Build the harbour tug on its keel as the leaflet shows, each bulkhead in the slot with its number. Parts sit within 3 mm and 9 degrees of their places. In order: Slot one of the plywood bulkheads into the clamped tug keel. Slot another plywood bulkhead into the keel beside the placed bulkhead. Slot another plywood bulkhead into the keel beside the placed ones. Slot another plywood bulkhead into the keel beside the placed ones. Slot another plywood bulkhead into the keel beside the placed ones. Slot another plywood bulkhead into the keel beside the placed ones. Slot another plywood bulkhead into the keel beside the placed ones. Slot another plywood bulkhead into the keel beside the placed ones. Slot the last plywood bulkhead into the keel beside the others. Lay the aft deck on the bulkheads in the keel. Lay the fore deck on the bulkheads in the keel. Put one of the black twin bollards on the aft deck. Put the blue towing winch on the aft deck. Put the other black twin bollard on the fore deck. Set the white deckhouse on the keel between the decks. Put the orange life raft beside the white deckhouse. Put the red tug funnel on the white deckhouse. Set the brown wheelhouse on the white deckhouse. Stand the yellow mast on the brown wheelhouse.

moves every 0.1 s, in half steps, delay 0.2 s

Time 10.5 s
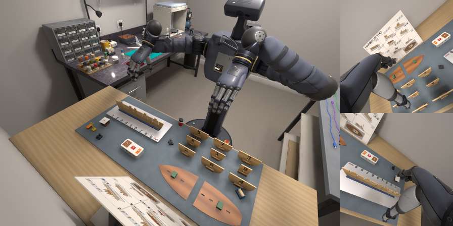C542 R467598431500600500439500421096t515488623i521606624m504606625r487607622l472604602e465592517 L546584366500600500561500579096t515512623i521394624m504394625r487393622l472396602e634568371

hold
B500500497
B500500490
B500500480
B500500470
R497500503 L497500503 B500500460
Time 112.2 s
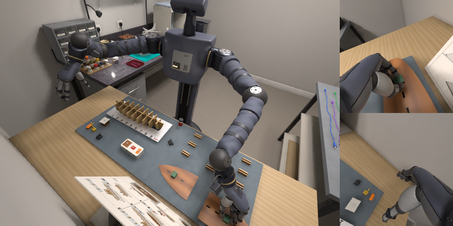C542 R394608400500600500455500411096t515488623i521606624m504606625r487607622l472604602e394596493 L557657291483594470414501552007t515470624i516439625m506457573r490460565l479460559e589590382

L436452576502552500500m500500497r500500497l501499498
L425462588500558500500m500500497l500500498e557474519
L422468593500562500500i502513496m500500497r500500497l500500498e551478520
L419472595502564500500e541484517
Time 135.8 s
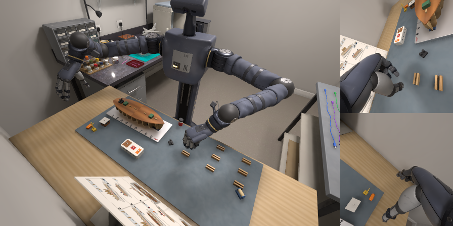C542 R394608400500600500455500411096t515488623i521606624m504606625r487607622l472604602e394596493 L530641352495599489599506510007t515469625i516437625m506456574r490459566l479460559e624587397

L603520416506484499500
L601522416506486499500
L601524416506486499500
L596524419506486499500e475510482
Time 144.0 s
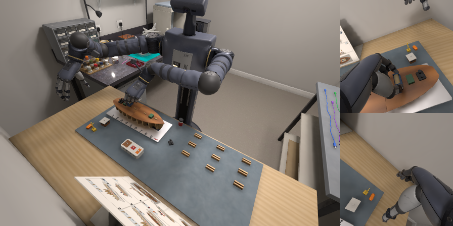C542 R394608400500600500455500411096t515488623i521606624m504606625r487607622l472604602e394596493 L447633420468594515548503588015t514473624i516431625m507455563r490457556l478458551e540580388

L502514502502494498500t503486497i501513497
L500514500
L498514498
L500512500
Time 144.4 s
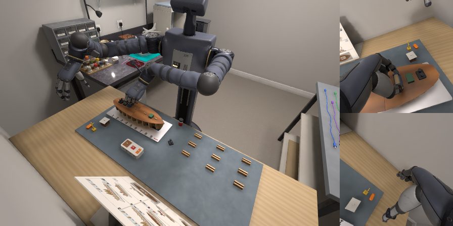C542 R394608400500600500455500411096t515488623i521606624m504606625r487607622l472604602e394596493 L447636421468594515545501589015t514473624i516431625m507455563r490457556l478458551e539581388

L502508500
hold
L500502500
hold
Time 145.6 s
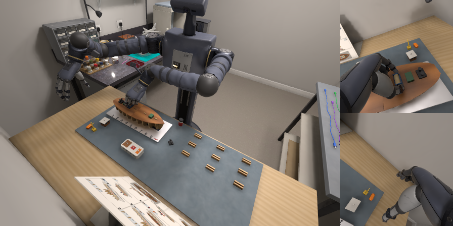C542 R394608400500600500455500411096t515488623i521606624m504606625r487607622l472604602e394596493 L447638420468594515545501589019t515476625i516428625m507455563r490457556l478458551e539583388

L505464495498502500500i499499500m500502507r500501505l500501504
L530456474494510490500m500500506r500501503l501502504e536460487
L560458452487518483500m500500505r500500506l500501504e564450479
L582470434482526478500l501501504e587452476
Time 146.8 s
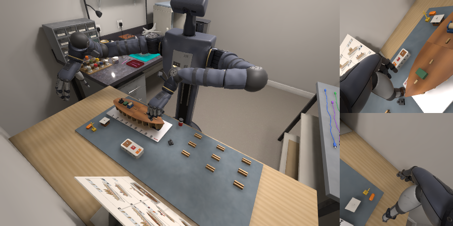C542 R394608400500600500455500411096t515488623i521606624m504606625r487607622l472604602e394596493 L489633388504599485579506561026t515482625i515424625m507456574r490460566l479461559e579570382

L561580454480518489500e554544506
L539568472487510495500e532536503
L520548486494504499500e514526501
L505524495498502500500e502518500
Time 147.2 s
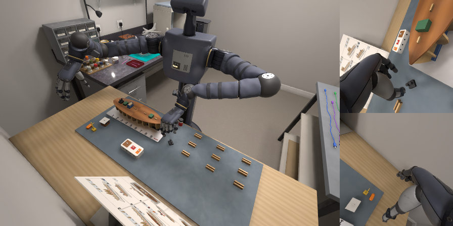C542 R394608400500600500455500411096t515488623i521606624m504606625r487607622l472604602e394596493 L505648376510594468588507547026t515482625i515424625m507456574r490460566l479461559e596577384

Le500506500
hold
hold
Lt500495500i500504500
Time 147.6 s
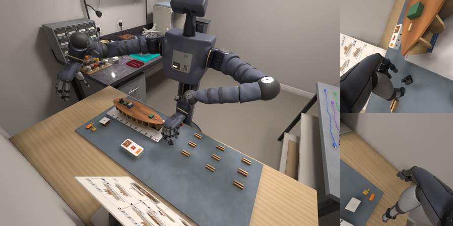C542 R394608400500600500455500411096t515488623i521606624m504606625r487607622l472604602e394596493 L506653375509594467589507545026t515482625i515424625m507456574r490460566l479461559e598580384

L500502500t500494500i500505500
L500504500t500494500i500505500
Lt500495500i500505500
L500502500t500495500i500505500
L500504500t500495500i500505500
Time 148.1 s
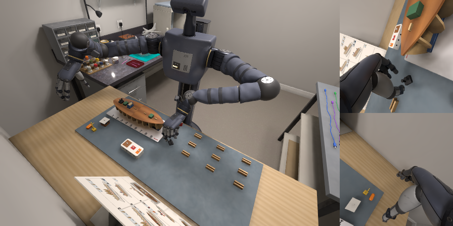C542 R394608400500600500455500411096t515488623i521606624m504606625r487607622l472604602e394596493 L506653375509594467589507545018t515477625i515429625m507456574r490460566l479461559e597581384

L502516502t500494500i500506500
L502526502t500495500i500506500
L500524500t500495500i500506500
L500514500t500494500i501506500
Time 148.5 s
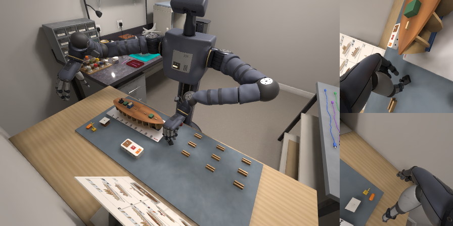C542 R394608400500600500455500411096t515488623i521606624m504606625r487607622l472604602e394596493 L506656375509594467589507545008t515470625i515436626m507456574r490460566l479461559e597583384

L500506500t500494500i501506500
Lt500494500i501506500
Lt500494500i501506500
Lt500494500i501506500
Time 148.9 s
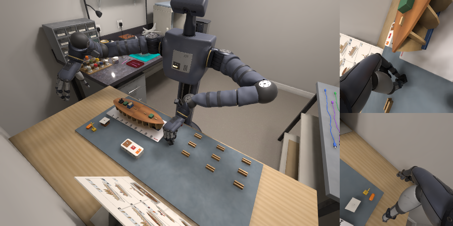C542 R394608400500600500455500411096t515488623i521606624m504606625r487607622l472604602e394596493 L506658375509594467589507546000t515464625i516442626m507456574r490460566l479461559e597584383

Lt500496498i500504498
L500498502t501493497i501508497m500500498r500500498l500499498
L500484502t501490496i501510496m500500497r500500497l501500497
L500464502m500500497l501499497
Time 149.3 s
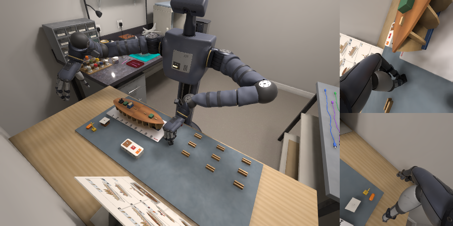C542 R394608400500600500455500411096t515488623i521606624m504606625r487607622l472604602e394596493 L506658375509594467589507545000t515461625i516445626m507456574r490460566l479461559e597584383

L497434505500506500500m500500497r500500497l501499497e511456507
L489410514500516500500m500500497r500500497e512440511
L472404535500536500500m500500497l500500498e511438513
L457416554500558500500m500500497r500500497l500500498e505442513
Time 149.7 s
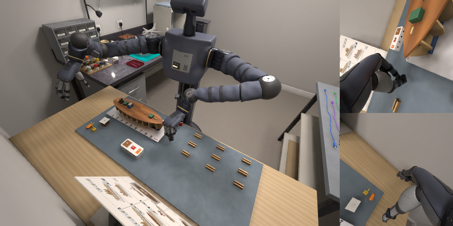C542 R394608400500600500455500411096t515488623i521606624m504606625r487607622l472604602e394596493 L505648376508594466590508542000t514461625i516445626m507456570r490460562l479460556e598579384

L446444566500572500500
L442474569500578500500m500500497r500499497l500499498
L446496560502572500500
L456508550502558500500
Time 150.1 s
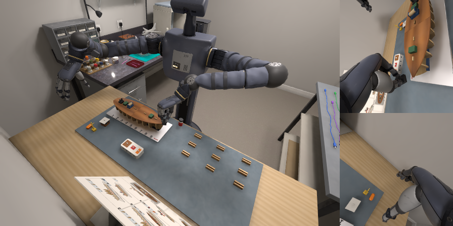C542 R394608400500600500455500411096t515488623i521606624m504606625r487607622l472604602e394596493 L495633388493594465600507499000t514461625i516446626m507456567r490460559l479460553e599567387

L470510534500540500500m500499498r499499498l500499498e464482498
L483510521500524500500e476488499
L492506508502512500500e488496499
hold
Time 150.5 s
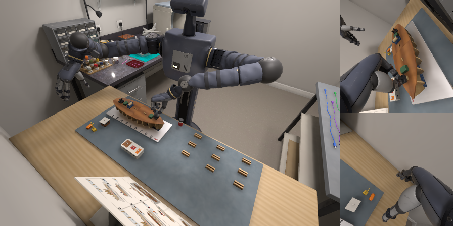C542 R394608400500600500455500411096t515488623i521606624m504606625r487607622l472604602e394596493 L486634397481594470592507462000t514461625i516446626m507456564r490458557l478458551e591562386

hold
hold
L502506500506500501500
L502510498510500500500
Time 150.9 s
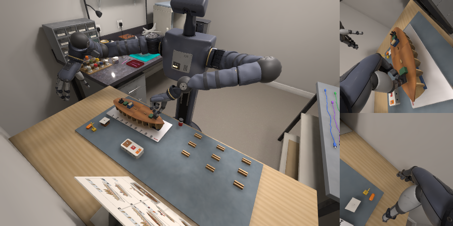C542 R394608400500600500455500411096t515488623i521606624m504606625r487607622l472604602e394596493 L485634398480594472591507459000t514461625i516446626m507455563r490458556l478458551e589561386

L499514496
L497516497
L498514500
L500510500
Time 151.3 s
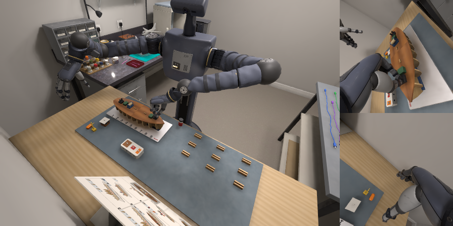C542 R394608400500600500455500411096t515488623i521606624m504606625r487607622l472604602e394596493 L485637397480595476591509459000t514461625i516446626m507455563r490458556l478458551e589563385

hold
hold
hold
hold
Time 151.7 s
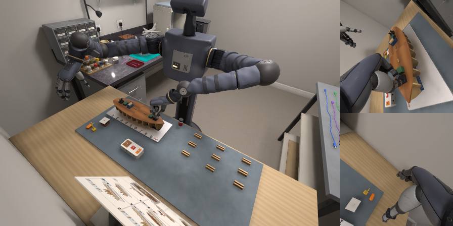C542 R394608400500600500455500411096t515488623i521606624m504606625r487607622l472604602e394596493 L485638397480595476591509459000t514461625i516447626m507455563r490458556l478458551e589564385

Lt501495498i501504498
L502500500t501500500i500499500
Lt500502500i500498500
Lt500503500i500497500
Lt500504500i500496500
L500498500t500505500i499495500m500500502r500501502l500501501
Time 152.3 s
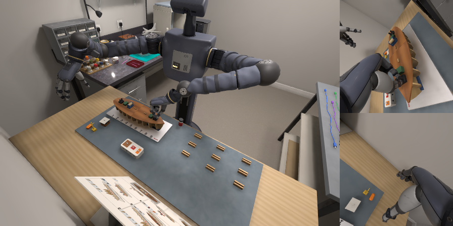C542 R394608400500600500455500411096t515488623i521606624m504606625r487607622l472604602e394596493 L485638397480595476591509460000t515463625i516445625m507455563r490458556l478458551e589564385

L500484500m500501505r500501506l501503503
L498468498500498500500t500502500m500501504r500501505l500501504e505476507
L487464485500482500500m500503505l500501503
L474472470498462498500t501499500m500501504r500500502l500500506
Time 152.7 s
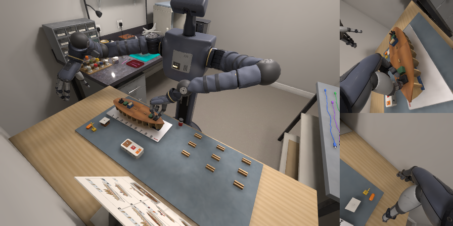C542 R394608400500600500455500411096t515488623i521606624m504606625r487607622l472604602e394596493 L485636397480595476591509460004t514467625i516440625m507456567r490459559l478460553e589564385

L460494452497444497500m500501504r500500502e457518488
L450512440497430497500e437544480
L442530430498418498500m499500502r500500502e409542484
L437538426496412499500m499499502r500500502e382536494
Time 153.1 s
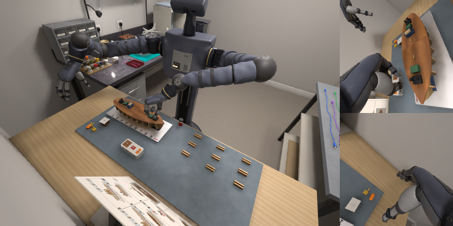C542 R394608400500600500455500411096t515488623i521606624m504606625r487607622l472604602e394596493 L479632389490595470599507490003t515467625i515440626m507458571r490459563l478461559e584561385

L436546428495412497500r500500502e374534505
L438550429497414495500r500500502e367538517
L445550434497424495500m500499501
L457546445498438498500
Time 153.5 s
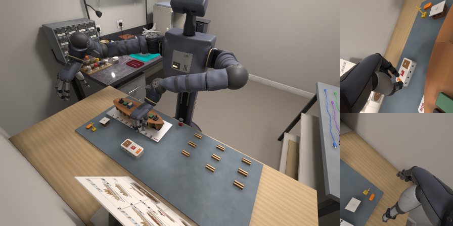C542 R394608400500600500455500411096t515488623i521606624m504606625r487607622l472604602e394596493 L467641373513595470585505552003t515467625i515440626m506457573r490459565l478460559e561569383

L472534461498456498500l501501500
L482522478498472498500
L492512490
L498506498498496500500
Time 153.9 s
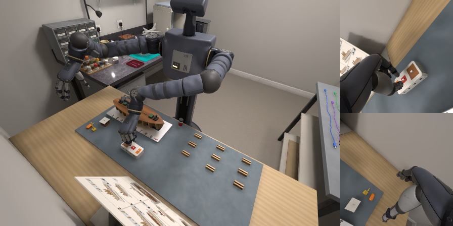C542 R394608400500600500455500411096t515488623i521606624m504606625r487607622l472604602e394596493 L459649362526594478557503582003t515467625i515440626m506456574r490460566l479461560e540578388

hold
hold
Lt500502500i500498500
L500502500t500510500i500490500
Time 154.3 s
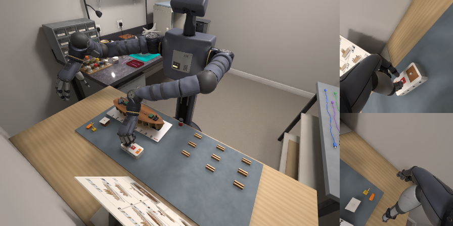C542 R394608400500600500455500411096t515488623i521606624m504606625r487607622l472604602e394596493 L459650362527594478554504584003t515467625i515440626m506456574r490460566l479461559e537580389

Lt500519500i500482500
L500504500t500524500i500476500
hold
L502502500
L502502500
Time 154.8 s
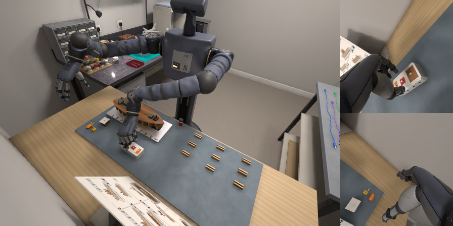C542 R394608400500600500455500411096t515488623i521606624m504606625r487607622l472604602e394596493 L459651362527594478554504584028t515483625i516423626m506456574r490460566l479461559e537580389

L500506500
L500522500
L500536500e493516503
L500534498
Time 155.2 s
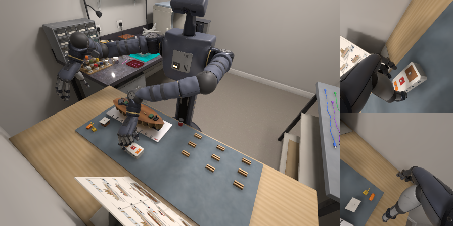C542 R394608400500600500455500411096t515488623i521606624m504606625r487607622l472604602e394596493 L459652362527594478554504584043t515493625i516414625m506456574r490460566l479461559e536581389

L500522500
hold
L500502500
hold
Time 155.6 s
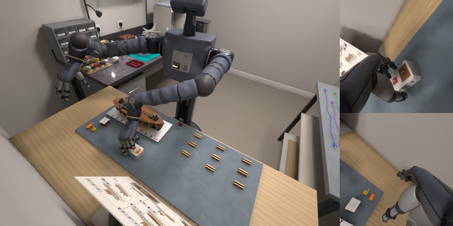C542 R394608400500600500455500411096t515488623i521606624m504606625r487607622l472604602e394596493 L459658362527594478554504584043t515493625i516414625m506456574r490460566l479461559e535584390

hold
Lt500497500i500504500
Lt500496500i500505500
hold
Lt500497500i500505500
Lt500497500i500505500
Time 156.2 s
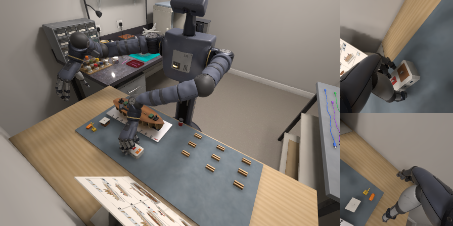C542 R394608400500600500455500411096t515488623i521606624m504606625r487607622l472604602e394596493 L459659362527594478554504584040t515491625i516417625m506456574r490460566l479461559e535585390

Lt500497500
Lt500497500i500505500
Lt500497500i500501500
Lt500499500i500502500
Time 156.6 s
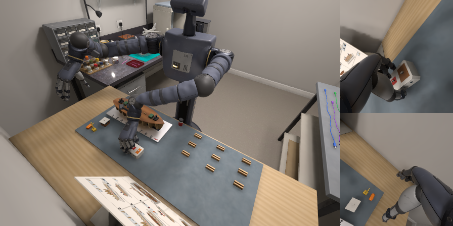C542 R394608400500600500455500411096t515488623i521606624m504606625r487607622l472604602e394596493 L459659361527594478554504584033t515487625i516422626m506456574r490460566l479461559e535585390

Lt500493499i500507499m500500498r500500499l500499499
Lt501488498i501513498m500500497r500500497l501500497
Lt501486498i501515497m500500497
L502496500t501485498i502516497m500500497r500500497l501500497
L502480502i501516497m500500497r500500497l501500497
L501458504500506500500m500500497
L503436515500524500500t501484498m500500497r500500497l500500498
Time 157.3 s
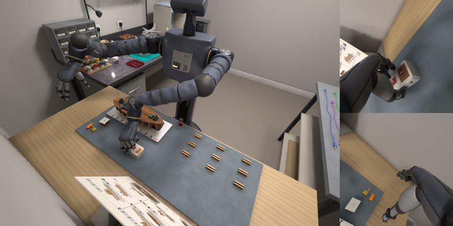C542 R394608400500600500455500411096t515488623i521606624m504606625r487607622l472604602e394596493 L459657362527594478554504584031t515486624i516424625m506456570r490460562l479461556e536584390

L504420528502546500500e555438482
L507422541502572500500i502515498m500500497r500499497l500500498e575438478
L511434550500588500500e589454477
L513448554500594500500t500484498m500500497r500499498l500499498e588468481
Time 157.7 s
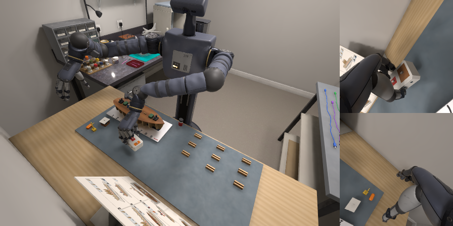C542 R394608400500600500455500411096t515488623i521606624m504606625r487607622l472604602e394596493 L459644366521594473573504568031t515486624i515424625m506456567r490460560l479461554e542576387

L511458554502594500500
L508470547502584500500m500499498r500499498e559484493
L506478538502574500500e539482499
L507482534502568500500l500499499
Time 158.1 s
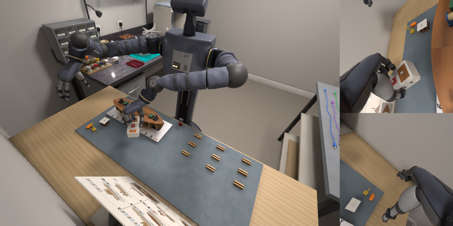C542 R394608400500600500455500411096t515488623i521606624m504606625r487607622l472604602e394596493 L461633377499594465600503506031t515486624i515424626m506456564r490459557l479460552e560568384

L505484534502566500500r499498499
L505488534502566500500e522578482
L507490534502570500500e506610483
L510492539500582498500e490598492
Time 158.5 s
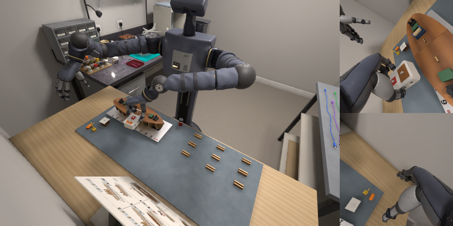C542 R394608400500600500455500411096t515488623i521606624m504606625r487607622l472604602e394596493 L461629385482594470590503457031t515486624i515424626m506455563r490457556l478459551e568568383

L508492545500592500500e465564500
L506494548502596500500e441540507
L503500550502598498500e425530514
L503506550502598498500e416516520
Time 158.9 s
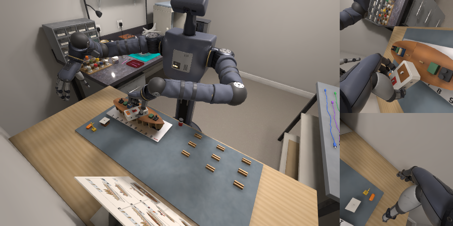C542 R394608400500600500455500411096t515488623i521606624m504606625r487607622l472604602e394596493 L462627394468594486547503412031t515486624i515424626m506455563r490457556l478459551e566586381

L504514548500594498500e408512527
L503522544500586498500e415504530
L502528537500572498500e424500530
L501530525500548498500e448506523
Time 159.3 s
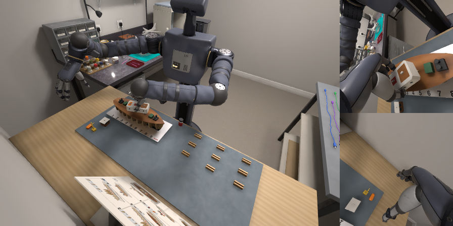C542 R394608400500600500455500411096t515488623i521606624m504606625r487607622l472604602e394596493 L463629407467594513471503404031t515486624i515424626m506455563r490457556l478459551e545591386

L501526515500526498500e472508514
hold
hold
hold
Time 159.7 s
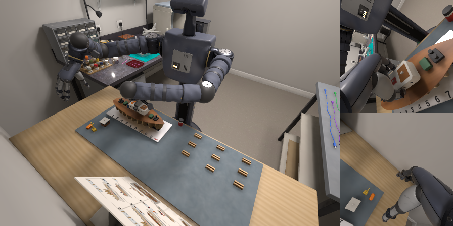C542 R394608400500600500455500411096t515488623i521606624m504606625r487607622l472604602e394596493 L463634411472594521449504414031t515486624i515424626m506455563r490457556l478459551e537592389

L500500502
L500502500
L500508498
L502514498498500498500
L501514504
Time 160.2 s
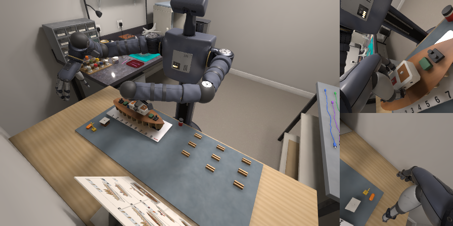C542 R394608400500600500455500411096t515488623i521606624m504606625r487607622l472604602e394596493 L463634411472594521449504414031t515486624i515424626m506455563r490457556l478459551e537592389

L499514506
L499512504
L500510500
hold
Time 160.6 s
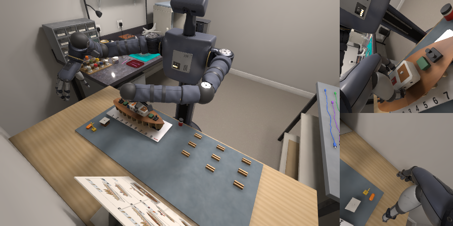C542 R394608400500600500455500411096t515488623i521606624m504606625r487607622l472604602e394596493 L463637411473594520449504414031t515486624i515424626m506455563r490457556l478459551e537594389

L500502500
hold
hold
hold
Ri499500500m500490500r500497501
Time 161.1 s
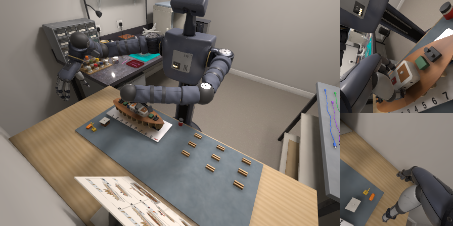C542 R394608400500600500455500411096t515488623i521606624m504606625r487607622l472604602e394596493 L463638411473594520450504414031t514486624i515424626m506455563r490457556l478459551e537594389

Ri497500500m500466493r500476499l501488505
Ri495500500m501445471r501442481l505457504
Ri495500500m502450457r502439455l507437481
Rm502471461r503460449l506449455
Rm501491479l502477457
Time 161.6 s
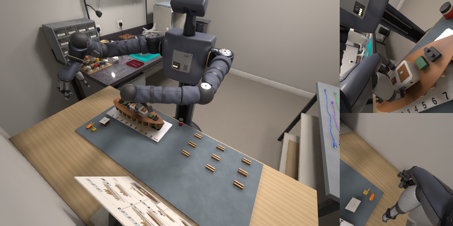C542 R394608400500600500455500411080t515488623i517605624m505561609r487564614l475577609e394596493 L463638411473594520450504414031t514486624i515424626m506455563r490457556l478459551e537594389

Rm501498492r501499487
Rm500500494l501500495
Rr500501496l501500496
Lt502485498l500499500
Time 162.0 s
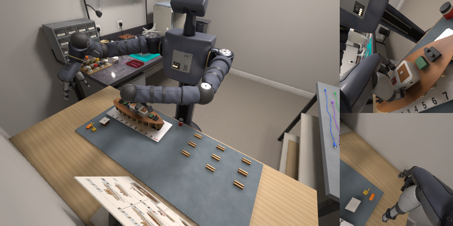C542 R394608400500600500455500411072t515488623i515605624m506544578r490540570l478539563e394596493 L463638411473594520450504414031t514486624i515424626m506455563r490457556l478459551e537594389

Rr500500498l500500498
Rr500500499l500500499
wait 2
R500516498502500502500t500502501i500494502 L500500500t501487499i501513498
R501538496501500504500t500510502i500484502 Lt501495499i501505499
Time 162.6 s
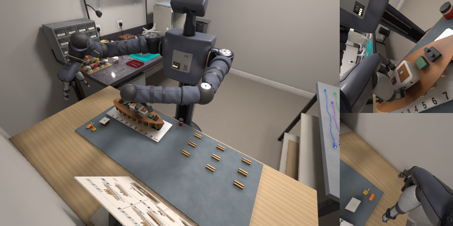C542 R394608400500600500455500411072t515488623i515605624m506544574r490540566l479539560e394596493 L463638411473594520449504414031t515486624i515424626m506455563r490457556l478458551e537594389

R499570494503498507500t500512501i500484501 Lt500501500i500499500
R498598491504498509500t500513501i500488500 Lt500502500i500498500
R500616490504498511500t500509500i500491499 L498500498t500503500i500497500
R503622488503498513500i500495500 L498496498t500504500i500496500
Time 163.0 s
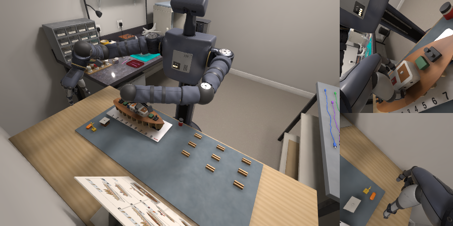C542 R394622398495600502456500410053t515499625i515589625m506544574r490540566l479539560e394601494 L463638411473594520449504414034t515488624i515423626m506455563r490457556l478458551e537594389

R503620488503498513500t500503498i500495500 L500482500t500505500i500492500m500501504r500502504l501502503
R500608490504498511500t500508499i500497500 L506466499t500502500i500494500m500500506r500501503l500501503
R499580494502498509500t500502500i500495500 L529452498500504500500i500497500m500500506r500502507l501503504e521474486
R501550496501498506500t500506500i500490499m500500498r500500498l500500498 L556448496502508500500m500500506r500500504l501501505e550474476
